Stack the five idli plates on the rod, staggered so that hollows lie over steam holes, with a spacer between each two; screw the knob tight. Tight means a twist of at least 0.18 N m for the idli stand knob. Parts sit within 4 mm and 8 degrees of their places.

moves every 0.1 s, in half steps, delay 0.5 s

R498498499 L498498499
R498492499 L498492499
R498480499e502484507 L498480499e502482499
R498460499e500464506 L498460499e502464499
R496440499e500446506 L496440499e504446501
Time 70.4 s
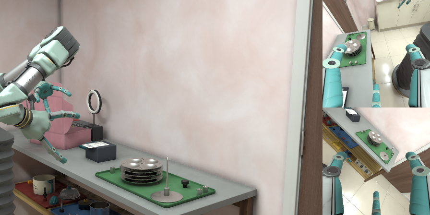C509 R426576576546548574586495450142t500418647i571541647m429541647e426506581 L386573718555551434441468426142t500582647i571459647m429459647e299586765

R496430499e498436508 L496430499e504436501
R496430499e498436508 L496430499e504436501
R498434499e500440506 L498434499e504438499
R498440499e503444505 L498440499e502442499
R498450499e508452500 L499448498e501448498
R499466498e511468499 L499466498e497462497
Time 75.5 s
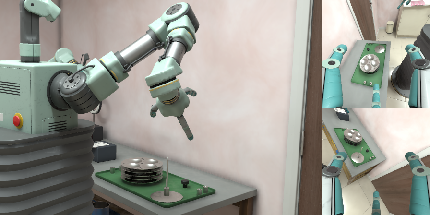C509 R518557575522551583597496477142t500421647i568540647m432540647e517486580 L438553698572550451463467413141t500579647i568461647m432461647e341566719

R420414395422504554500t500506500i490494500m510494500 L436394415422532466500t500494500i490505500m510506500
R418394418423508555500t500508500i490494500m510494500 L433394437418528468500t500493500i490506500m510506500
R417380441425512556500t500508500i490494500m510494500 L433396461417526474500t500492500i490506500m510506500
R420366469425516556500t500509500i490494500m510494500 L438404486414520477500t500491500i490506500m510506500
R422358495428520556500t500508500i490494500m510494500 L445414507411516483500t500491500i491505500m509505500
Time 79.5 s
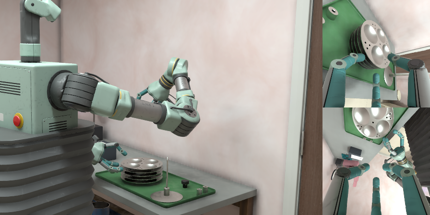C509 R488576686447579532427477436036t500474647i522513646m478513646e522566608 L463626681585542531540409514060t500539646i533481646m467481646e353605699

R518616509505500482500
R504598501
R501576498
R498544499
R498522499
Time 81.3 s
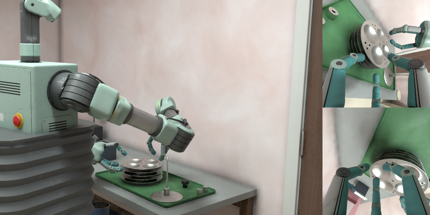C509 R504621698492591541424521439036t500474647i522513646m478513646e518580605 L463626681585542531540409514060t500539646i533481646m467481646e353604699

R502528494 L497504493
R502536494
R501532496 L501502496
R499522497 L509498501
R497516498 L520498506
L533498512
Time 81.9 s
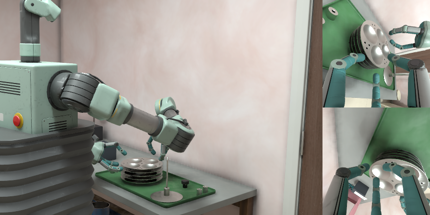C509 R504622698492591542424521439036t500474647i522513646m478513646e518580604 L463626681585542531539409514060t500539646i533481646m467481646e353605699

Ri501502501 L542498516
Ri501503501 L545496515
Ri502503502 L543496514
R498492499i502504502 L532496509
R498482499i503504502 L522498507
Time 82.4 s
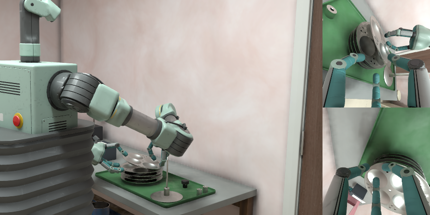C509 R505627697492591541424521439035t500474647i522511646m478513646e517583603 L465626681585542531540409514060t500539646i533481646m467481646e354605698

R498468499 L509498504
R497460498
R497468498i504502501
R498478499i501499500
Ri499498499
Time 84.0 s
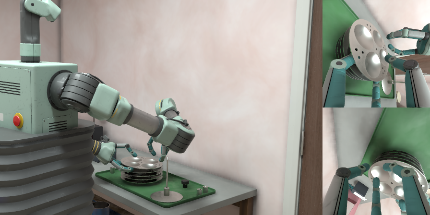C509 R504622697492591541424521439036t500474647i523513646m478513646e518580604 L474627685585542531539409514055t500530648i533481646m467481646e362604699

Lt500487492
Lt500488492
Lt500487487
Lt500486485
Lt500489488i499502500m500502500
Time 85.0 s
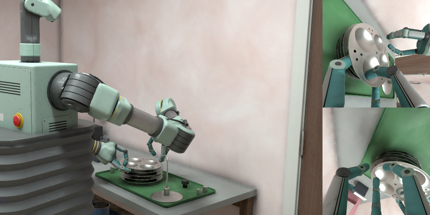C509 R504622697492591541424521439036t500474647i523513646m478513646e518580604 L474626685585542531539409515050t500482622i534477646m466478646e362604699

R570484443473524490500 L521440449503490478500
R588498431469530489500e529440488 L539438423504484483500
R596504426467532488500e527444489 L551442404501480491500
R600506424464532489500e524438492 L557450399502478497500
R597508425464532489500e518442498 L549458410501480498500
R597506425464532489500 L537466429500484500500
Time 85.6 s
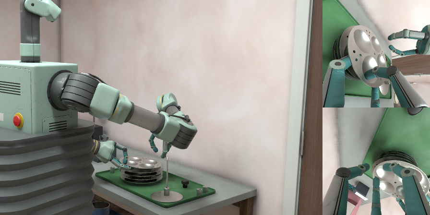C509 R508617695494592538422520441036t500473647i523513646m478513646e521576604 L474623684588536532533407514051t500481622i533478646m466476646e361605698

R594506425465534487500 L522474452
R593506427464532486500e506450513 L510484473500494500500
R591506430465532487500
R588504435467530488500 L499496497
R575504444473526490500
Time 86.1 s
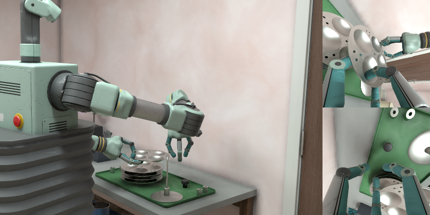C509 R527618680508598516412514454036t500474647i523513646m478513646e526564601 L484612667585529543525404516051t500481622i533478646m466476646e379617680

R558502455478520490500
R538500467486512493500
R519498482491506496500
hold
hold
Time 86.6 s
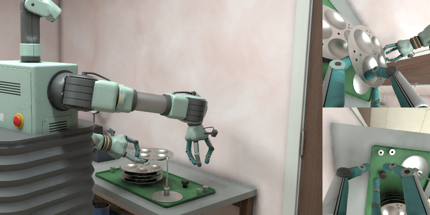C509 R546620666517598490405513471036t500474647i523513646m478513646e528555602 L487609661583530547524405517051t500481622i533478646m466476646e386619671

hold
hold
hold
hold
R496496499
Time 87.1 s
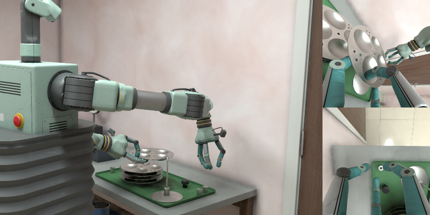C509 R555621659519596478403514479036t500474647i523513646m478513646e527553604 L487609661583530547524405517051t500481622i533478646m466476646e386619671

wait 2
R496496499 Le506488520
Le514474538
Le522462555
R496498499 Le528454559
L499490497e533458548
L505470484501498498500e541472517
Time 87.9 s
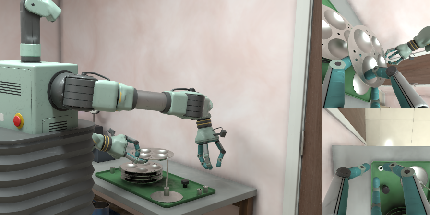C509 R555621659519596478403514479036t500474647i523513646m478513646e527553604 L487609661583530547524405517051t500481622i533478646m466476646e386619671

L517450463
L533440435501498496500
L548446412
L558466397
L559484395e578490410
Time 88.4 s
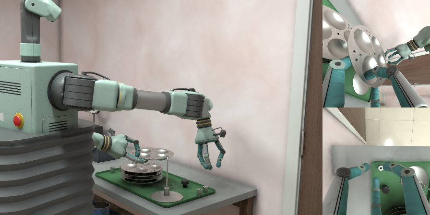C509 R555621659519596478403514479036t500474647i523513646m478513646e527553604 L487609661583530547524405517051t500481622i533478646m466476646e390613679

L551498407e568480432
L537508429e553476458
L520516458e533482483
L508520481
L499514494
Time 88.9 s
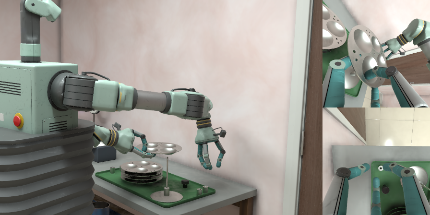C509 R555621659519596478403514479036t500473647i523513646m478513646e527553604 L496600647583528548522404517051t500481622i533478646m466476646e403612668

L497506498
hold
hold
hold
L498500499
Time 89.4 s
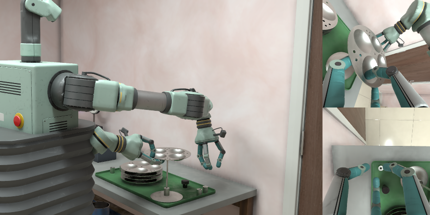C509 R555621659519596478403514479036t500474647i523513646m478513646e527553604 L502603636583528548522404517051t500481622i533478646m466476646e412610659

L500504500
L500506500
L498506499
L496506499
L496506499
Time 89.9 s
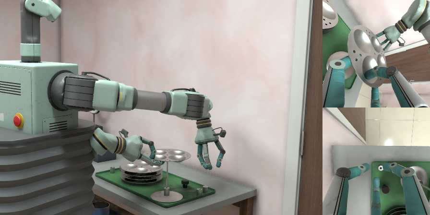C509 R555621659519596478403514479036t500474647i523513646m478513646e527553604 L502604636583528548522404517051t500481622i533478646m466476646e412610659

L496508499
L498508499
hold
hold
hold
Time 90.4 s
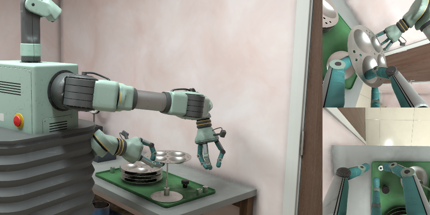C509 R555621659519596478403514479036t500474647i523513646m478513646e527553604 L503605636583528548522404517051t500481622i533478646m466476646e412610659

hold
L496514499
L496534499
L496560499
L497576501
L497584501
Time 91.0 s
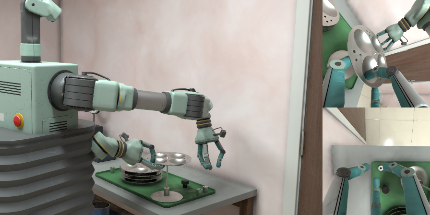C509 R555621659519596478403514479036t500474647i523513646m478513646e527553604 L503607636583528548522404517051t500481622i533478646m466476646e411610660

L497586501
L496584499e492506502
L496580499e496504499
L496566499
L497550501
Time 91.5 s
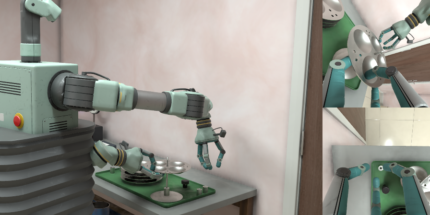C509 R555621659519596478403514479036t500474647i523513646m478513646e527553604 L503617636583528548522404517051t500481622i533478646m466476646e409611660

L497528501
hold
hold
hold
hold
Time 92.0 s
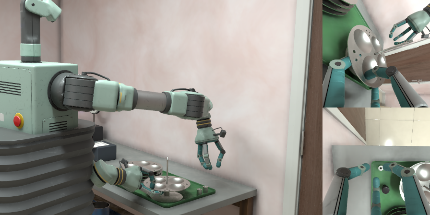C509 R555621659519596478403514479036t500474647i523513646m478513646e527553604 L503633636583528548522404517051t500481622i533478646m466476646e407613660

Lt500515517i513492500m487492500
Lt500519519i514492501m486492501
Lt500514511i515492500m485492500
Lt500509503i510495499m491497499
Lt500509503i503500500m498502500
Lt500509502i500502500m501504500
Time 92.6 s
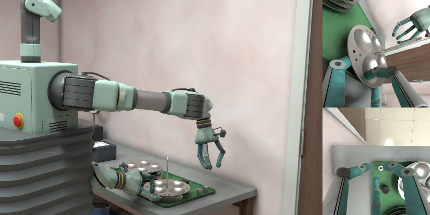C509 R555621659519596478403514479036t500474647i523513646m478513646e527553604 L502636636583528548522404517051t500481622i533478646m466476646e407614659

Lt500510502i498503501
Lt500514505
Lt500518508i499501500m501501500
hold
Lt500507503
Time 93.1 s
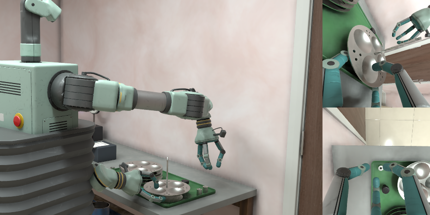C509 R555621659519596478403514479036t500474647i523513646m478513646e527553604 L502636636583528548522404517062t500499638i549470646m451469646e407614659

hold
hold
R482504488 L486498493
R465514477e509502479 L474498485499500502500
R446528462e514510461 L456498476493500510500
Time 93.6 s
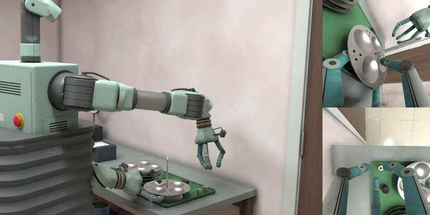C509 R555621659519596478403514479036t500473647i523513646m478513646e527553604 L502636636583528548522404517071t500521646i547473647m453472647e407614659

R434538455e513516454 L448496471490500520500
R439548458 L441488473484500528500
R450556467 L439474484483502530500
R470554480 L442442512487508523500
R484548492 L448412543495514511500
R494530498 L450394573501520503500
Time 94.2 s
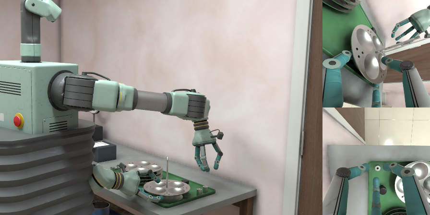C509 R551623657519596478403515479036t500473647i523513646m478513646e528553601 L500636634583529548523404518072t500522647i547473646m453472647e405615659

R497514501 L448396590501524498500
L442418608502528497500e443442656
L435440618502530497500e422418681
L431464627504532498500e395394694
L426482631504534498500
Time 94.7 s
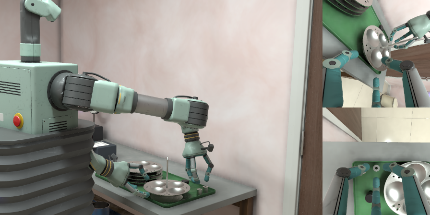C509 R543634650519596478403514479036t500474647i523513646m478513646e529559595 L488630633578547542539412525072t500522647i547473646m453472647e398618660

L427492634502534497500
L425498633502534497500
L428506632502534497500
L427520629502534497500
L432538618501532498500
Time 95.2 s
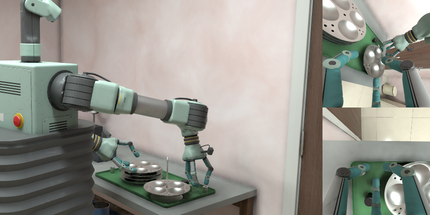C509 R543636650519596478403514479036t500474647i523513646m478513646e529561595 L477614653585545527542411516072t500522647i547473646m453472647e385607690

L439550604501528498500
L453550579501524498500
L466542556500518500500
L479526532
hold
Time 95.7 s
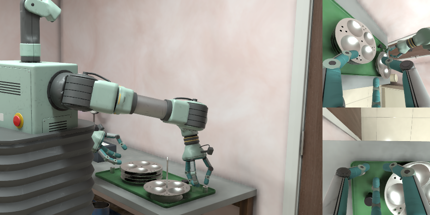C509 R543636650519596478403514479036t500473647i523513646m478513646e529561595 L464615679590543508543410504072t500522647i547473646m453472647e354582715

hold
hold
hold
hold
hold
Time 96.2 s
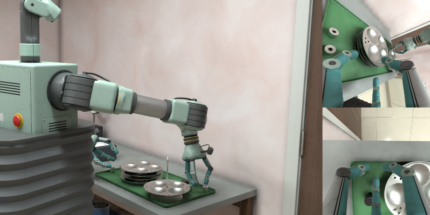C509 R542636651519596478403514479036t500474647i523513646m478513646e529561595 L454624695590543494543410497072t500522647i547473646m453472647e338573716

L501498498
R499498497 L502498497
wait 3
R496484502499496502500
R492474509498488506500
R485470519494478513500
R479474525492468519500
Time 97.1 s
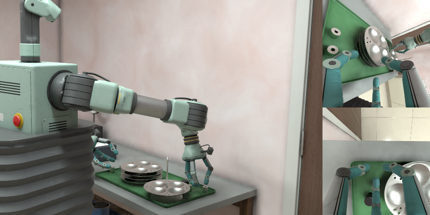C509 R543636651519596478403514479036t500474647i523513646m478513646e529561595 L454625696590543494543410497072t500522647i547473646m453472647e338573716

R475480531490462522500
R475480534490458522500
R473482535487458523500
R473482535489458521500
R475494531489462521500
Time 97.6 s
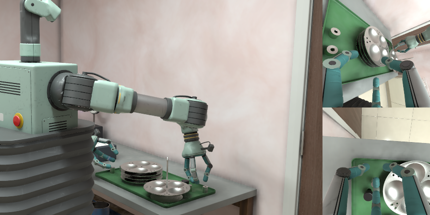C509 R541633652517596477405510472036t500474647i523513646m478513646e529559596 L454625695590543494543410497072t500522647i547473646m453472647e338573716

R479510525492466519500
R486528517
R493538507498488506500
R497532501
hold
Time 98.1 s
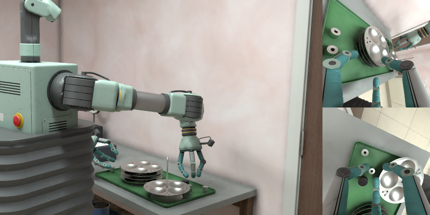C509 R536630659509596473416493446036t500474647i523513646m478513646e526556605 L454625696590543494543410497072t500522647i547473646m453472647e338573716

R499506497
hold
hold
hold
R498516496t500506499i496498500m504498500
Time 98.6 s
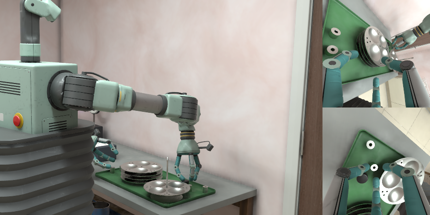C509 R534635662505596471424485437036t500474647i523513646m478513646e523558611 L454625696590543494543410497072t500522647i547473646m453472647e338573716

R498532496
R498542496t500506500i496498500m504498500
R499538497t500504500i496497500m504498500
R499524497t500504500i496497500m504498500
Rt500505500i496497500m504498500
Rt500505500i496498500m504498500 L499496497
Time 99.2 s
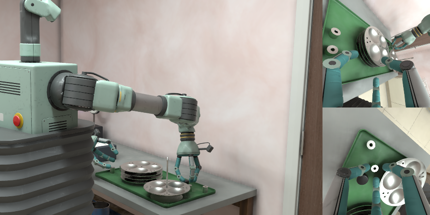C509 R534637662506596472424486437032t500476647i521512646m479512646e522559611 L454625696590543494543410497072t500522647i547473646m453472647e338573716

Rt500505500i495498500m504498500
Rt500502499i496498498m503498498
R499494497t500506497i490494495m509494495
R498478499t500511494i485490490m515491491
R498454499t500513493i484490490m516491490
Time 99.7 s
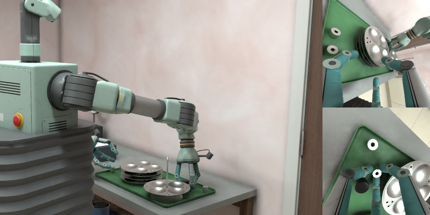C509 R534643662506596471424486437019t500483647i516509647m484509647e521563612 L454625696590543494543410497072t500522647i547473646m453472647e338573716

R497420498i486491491m515491491
R491394492500498500500i487491492
R479378481503492502500
R463374466505488503500
R441382452509480504500
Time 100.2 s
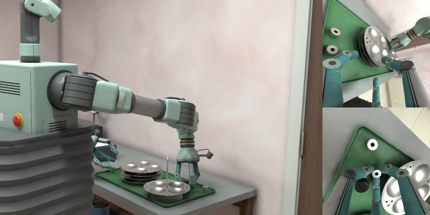C509 R534642662506596471424486437015t500485647i513508646m486508646e521563612 L454625696590543494543410497072t500522647i547473646m453472647e338573716

R425390439511476505500e535448420
R418398432513474506500
R416406431513474506500
R425418439511476505500
R436436448509480504500
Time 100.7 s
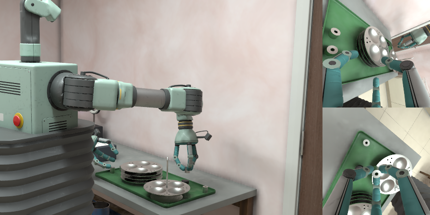C509 R531622659506596474427486433015t500485646i513508646m487508646e526551607 L454625696590543494543410497072t500522647i547473646m453472647e338573716

R456468464505486503500
R474498481503492502500
R489512491
hold
Rm513490492
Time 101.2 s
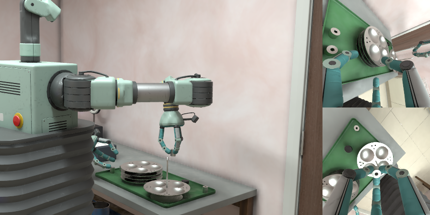C509 R516603647507598484440491420015t500485646i513508646m487508646e533541591 L454625695590543494543410497072t500522647i547473646m453472647e338573716

hold
hold
R497502498502500494500
R497506498502500489500
R497510498502500489500i488491493
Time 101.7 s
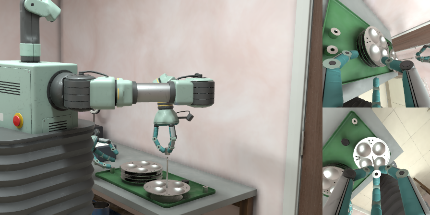C509 R511602644507599486444492417015t500485646i513508646m486508646e534540587 L454625696590543494543410497072t500522647i547473646m453472647e338573716

R498510499
R498512499
R499518497
R499534497
R499554497
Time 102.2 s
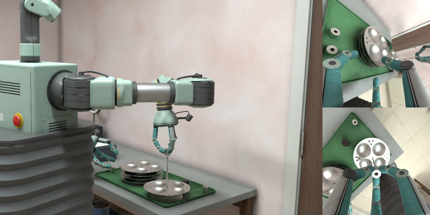C509 R511603644510599487444494417015t500485646i513508646m486508646e534540587 L454625695590543494543410497072t500522647i547473646m453472647e338573716

R499574497
R498590499
R498596499
R498594499
R498580499
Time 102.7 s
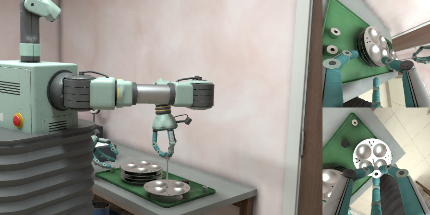C509 R511607644512598487444496417015t500485646i513507646m486508646e533542588 L454625696590543494543410497072t500522647i547473646m453472647e338573716

R498562499
R497538498
Rt500514493i489490493
hold
hold
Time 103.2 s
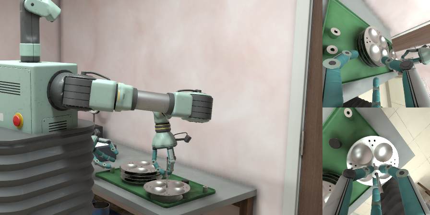C509 R511625644512598487444495418015t500485646i513507646m486508646e532553588 L454625696590543494543410497072t500522647i547473646m453472647e338573716

hold
R499496497501502498500t500507497i494495497m507495497 L511508498t500516500i486508500m514508500
Rt500500499i499500500m500499500 L522518495
R501496498501504498500t500498500i501501500m499501500 L530526494
R500494500t500498500i502501500m498501500 L530526494
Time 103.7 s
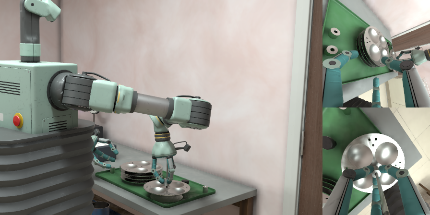C509 R511632644512598487444496417015t500485646i514507646m486508646e532558588 L454625696590543494543410497072t500522647i547473646m453472647e338573716

R502474504t500497500i503502500m497502500 L522518495
R507450512500498500500t500492500i507504500m493504500 Lm501501500
R523438541500496500500
R538442573501496498500
R528458607503496492500
